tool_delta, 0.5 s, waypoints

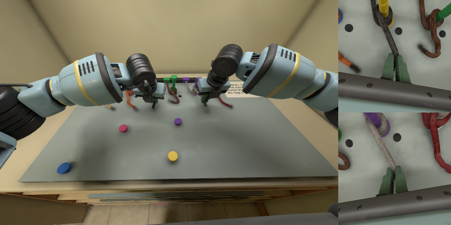R 164 341 397, -4 96 28, 99 0 14, 6. L -66 342 397, 6 89 44, 99 1 -16, 6. Base. Head -3 47. Camera 1195, 0 73 68, 100 0 0

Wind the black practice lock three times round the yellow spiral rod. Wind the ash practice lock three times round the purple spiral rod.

R497500499500499500494 L497503498499499501494 B500500500 E499499
